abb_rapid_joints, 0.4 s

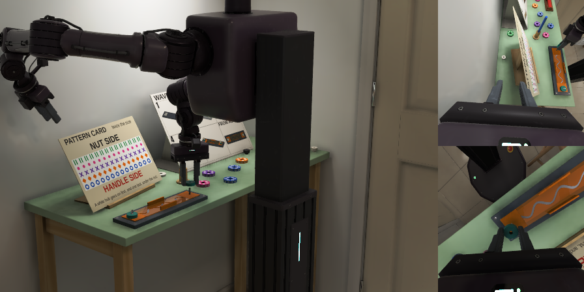R joints 82 16 -117 118 -67 -20 37, 275 -36 59, 0 0 -100, 47 88 0, 30. L joints 105 54 -112 77 -65 43 -149, 564 260 269, 1 -58 -81, -100 -2 0, 36. Torso joints 800. Base. Camera -1130 1413 732, 64 -72 -27, -75 -66 0
T_ROB_R: MoveAbsJ [81.7,15.8,-116.7,117.5,-67.2,-20.4,37.4], vmax, fine, tool0;
T_ROB_R: g_MoveTo 30.3;
T_ROB_L: MoveAbsJ [105.1,53.9,-111.8,76.5,-64.7,42.7,-149.1], vmax, fine, tool0;
T_ROB_L: g_MoveTo 36.1;
Set_torso [799.9];
Set_base [0.0,0.0,0.0];

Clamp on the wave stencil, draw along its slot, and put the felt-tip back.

T_ROB_R: MoveAbsJ [81.6,15.7,-116.6,117.5,-67.2,-20.4,37.3], vmax, fine, tool0;
T_ROB_R: g_MoveTo 24.6;
T_ROB_L: MoveAbsJ [105.0,53.9,-111.8,76.5,-64.7,42.7,-149.1], vmax, fine, tool0;
